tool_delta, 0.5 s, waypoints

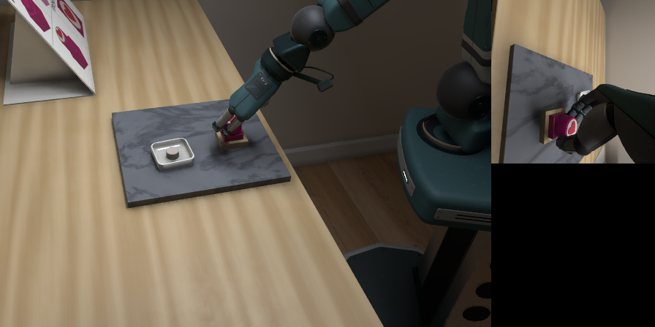R 7 565 811, -32 83 46, -63 18 -76, 35, tips 16 22 125, 21 73 125, 4 72 125. Camera 628, 3 64 77, 100 -5 0

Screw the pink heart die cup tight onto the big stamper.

R498501501513535530481t502523493i500485496m500493498
